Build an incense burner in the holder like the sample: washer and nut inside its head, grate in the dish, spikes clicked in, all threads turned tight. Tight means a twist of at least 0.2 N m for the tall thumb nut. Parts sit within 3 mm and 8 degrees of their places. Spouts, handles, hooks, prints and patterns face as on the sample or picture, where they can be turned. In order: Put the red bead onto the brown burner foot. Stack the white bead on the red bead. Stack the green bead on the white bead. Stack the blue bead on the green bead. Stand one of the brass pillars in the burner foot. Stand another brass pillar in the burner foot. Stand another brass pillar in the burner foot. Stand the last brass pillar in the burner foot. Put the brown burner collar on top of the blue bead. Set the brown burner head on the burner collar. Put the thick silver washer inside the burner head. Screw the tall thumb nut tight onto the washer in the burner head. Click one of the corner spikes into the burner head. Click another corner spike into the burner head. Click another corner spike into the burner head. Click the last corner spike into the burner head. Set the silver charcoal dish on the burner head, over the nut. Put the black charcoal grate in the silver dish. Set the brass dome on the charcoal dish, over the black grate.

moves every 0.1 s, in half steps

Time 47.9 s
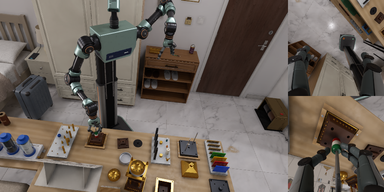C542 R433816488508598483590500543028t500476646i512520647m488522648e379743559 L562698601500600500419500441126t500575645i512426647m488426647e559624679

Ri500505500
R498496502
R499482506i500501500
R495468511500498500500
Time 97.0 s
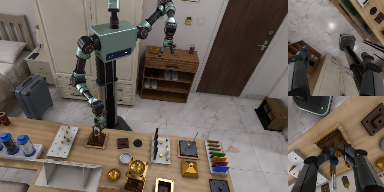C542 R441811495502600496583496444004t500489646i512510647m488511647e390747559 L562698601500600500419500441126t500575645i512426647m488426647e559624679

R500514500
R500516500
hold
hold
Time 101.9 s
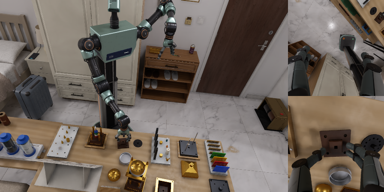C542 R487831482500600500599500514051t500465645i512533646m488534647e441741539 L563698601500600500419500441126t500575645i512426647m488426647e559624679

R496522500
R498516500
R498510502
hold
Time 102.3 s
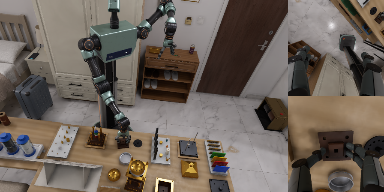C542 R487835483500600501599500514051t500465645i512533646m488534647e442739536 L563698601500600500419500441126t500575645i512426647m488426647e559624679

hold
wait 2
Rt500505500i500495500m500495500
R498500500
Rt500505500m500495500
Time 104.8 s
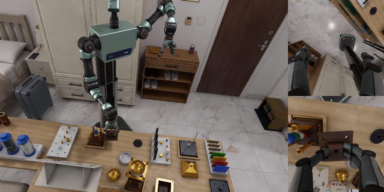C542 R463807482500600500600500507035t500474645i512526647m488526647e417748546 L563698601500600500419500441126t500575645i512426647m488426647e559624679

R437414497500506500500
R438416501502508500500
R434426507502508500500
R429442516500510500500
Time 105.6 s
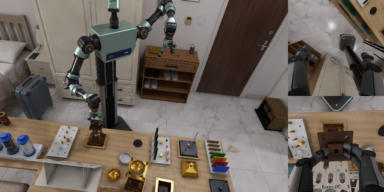C542 R436786487500600500600500495035t500474645i512526647m488526647e380740542 L562698601500600500419500441126t500575645i512426647m488426647e559624679

R481506508500504502500
hold
hold
hold
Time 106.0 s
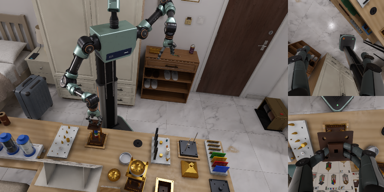C542 R433787488500600500600501493035t500474645i512526647m488526647e377738542 L563698601500600501419500441126t500575645i512426647m488426647e559624679

hold
hold
hold
R498498504
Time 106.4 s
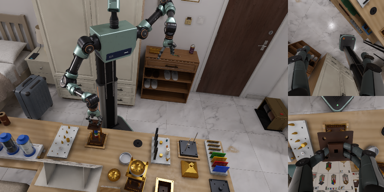C542 R433787488500600500600500493035t500474645i512526647m488526647e377738542 L562698601500600500419500441126t500575645i512426647m488426647e559624679

hold
hold
hold
hold
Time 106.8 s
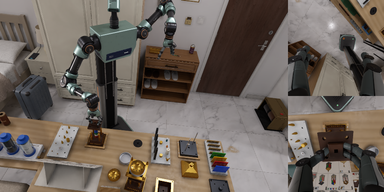C542 R433787488499600500600501493035t500474645i512526647m488526647e377738543 L563698601500600501419500441126t500575645i512426647m488426647e559624679

R498502500
R498506502502500498500
R500508502504500500500
R498510502
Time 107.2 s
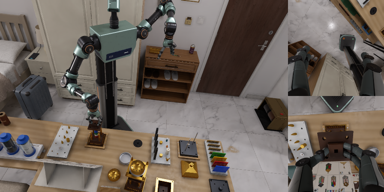C542 R433788488500600502600500493035t500474645i512526647m488526647e377739543 L562698601500600500419500441126t500575645i512426647m488426647e559624679

R498510502
R498510502
R498508502
R498508502
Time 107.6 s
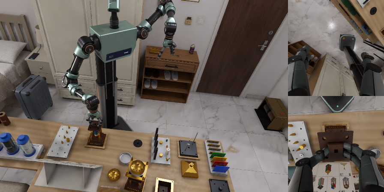C542 R433791488500600502600501493035t500474645i512526647m488526647e378740544 L562698601500600501419500441126t500575645i512426647m488426647e559624679

R498510502
R500510500
R500510500i500487496
R498510502
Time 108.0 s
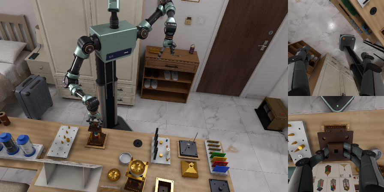C542 R434793488500600502600500493035t500474645i512526647m488526647e380740545 L562698601500600500419500441126t500575645i512426647m488426647e559624679

R498510502
R498506502
R498502500
hold
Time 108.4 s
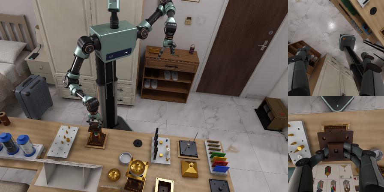C542 R433795488500600502600501493035t500474645i512526646m488526647e380741545 L562698601500600501419500441126t500575645i512426647m488426647e559624679

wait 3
R500498502
hold
R500496500
R500496500
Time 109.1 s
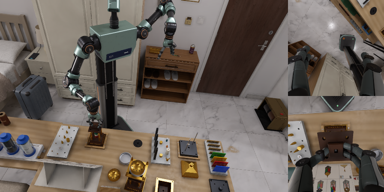C542 R434795488500600502600501493035t500474645i512526646m488526647e380741545 L562698601500600500419500441126t500575645i512426647m488426647e559624679

hold
hold
R498500502
hold
R498504502
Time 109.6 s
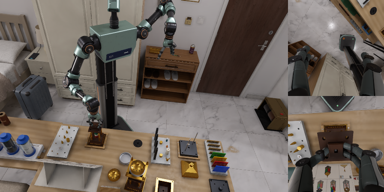C542 R434795488500600502600501493035t500474645i512526646m488525647e380741545 L562698601500600501419500441126t500575645i512426647m488426647e559624679

R498508502
R498506502
hold
hold
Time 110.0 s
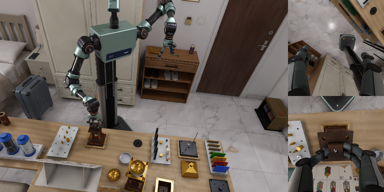C542 R434796488500600502600501493035t500474645i512526646m488525647e381741546 L562698601500600501419500441126t500575645i512426647m488426647e559624679

R498510500
R498522500
R498524502
R498520502
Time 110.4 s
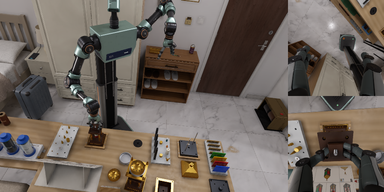C542 R433801488500600502600501493035t500474645i512526646m488525647e382742547 L562698601500600500419500441126t500575645i512426647m488426647e559624679

R498518502
R500514502
R498508502
hold
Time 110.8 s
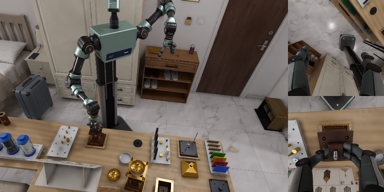C542 R434804488500600502600500493035t500474645i512526646m488525647e383743548 L562698601500600500419500441126t500575645i512426647m488426647e559624679

R498498500
hold
Rt500512497i500490497m500490498
Rt500504499i500496499m500497499
Rt500499500i500501500m500501500
R498496502t500498500i500502500m500502500
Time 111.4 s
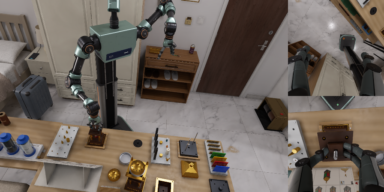C542 R434803488500600502600501493038t500472645i512527647m488527647e383743548 L562698601500600500419500441126t500575645i512426647m488426647e559624679

Rt500497500i500503500m500503500
Rt500496500i500504500m500504500
Ri500504500m500504500
Rm500503500
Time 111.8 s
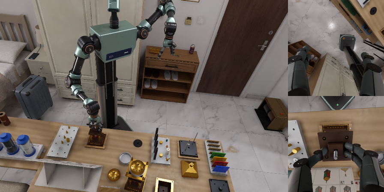C542 R433803488500600502600501493046t500468645i512531647m488531647e383743548 L562698601500600500419500441126t500575645i512426647m488426647e559624679

R500490500
R500474500t500499500
R497466494500502498500
R494466483500508498500
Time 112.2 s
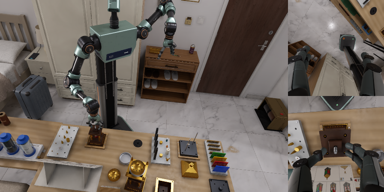C542 R433798487500600502600500492047t500467645i512532647m488532647e381742546 L563698601500600500419500441126t500575645i512426647m488426647e559624679

R488466461500512500500
R475460438500514500500
R461456424500514500500
R449456421500514500500
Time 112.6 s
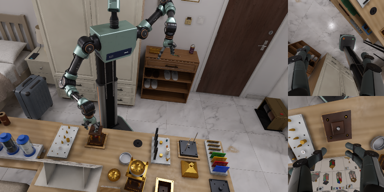C542 R427790473500600502598500481047t500467645i512532647m488532647e378736535 L563698601500600500419500441126t500575645i512426647m488426647e559624679

R439456422498512500500
R431456427498510500500
R426456434500510500500
R423456440500510500500
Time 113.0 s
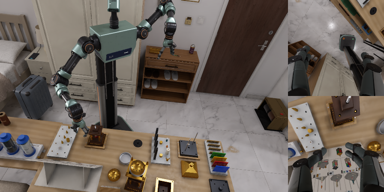C542 R413781458500600502596500473048t500467645i512532647m488532647e369723524 L562698601500600500419500441126t500575645i512426647m488426647e559624679

R419454443498508500500
R415454445498508500500
R414452449498508500500
R416452455500508500500
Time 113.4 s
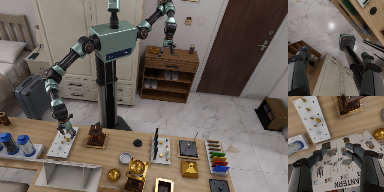C542 R395771446500600501595500468048t500467645i512532647m488532647e362709518 L562698601500600500419500441126t500575645i512426647m488426647e559624679

R413448458500508500500
R411444460500508500500
R413444464498508500500
R414442468498508502500
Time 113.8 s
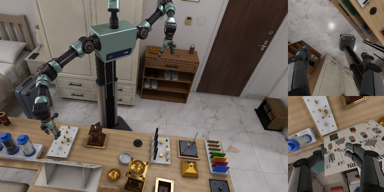C542 R376760437501600501592499462048t500467645i512532647m488532647e358698514 L562698601500600501419500441126t500575645i512426647m488426647e559624679

R418442473500510502500
R421440477500512500500
R436450483498510500500
R454462487498510502500
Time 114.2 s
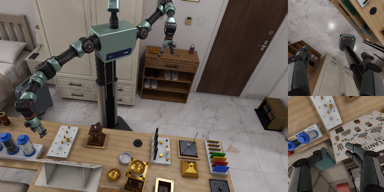C542 R361749432501600501589499455048t500467645i512532647m488532647e358692511 L562698601500600501419500441126t500575645i512426647m488426647e559624679

R473476495500508502500
hold
R498496502
hold
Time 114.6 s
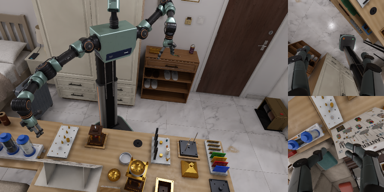C542 R358747431501600501588500453048t500467645i512532647m488532647e360692510 L562698601500600501419500441126t500575645i512426647m488426647e559624679

hold
R500498504 B502501501
B507504505
B515509512
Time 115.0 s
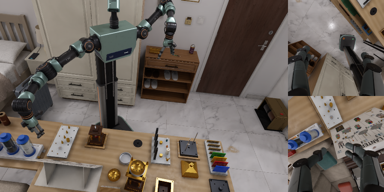C542 R361747429501600501589500454048t500467645i512532647m488532647e362692509 L563698601500600500420501440126t500575645i512426647m488426647e560624679

B523514518
B531519524
B537524529
B543528534
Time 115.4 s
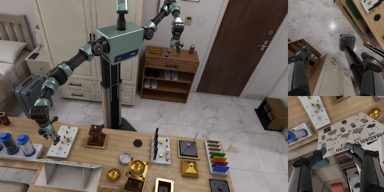C542 R391747417501600501592500460048t500467645i512532647m488532647e382692498 L580698604500600501425501434126t500575645i512426647m488426647e569625681

B548531538
B552533541
B555536544
B557538546
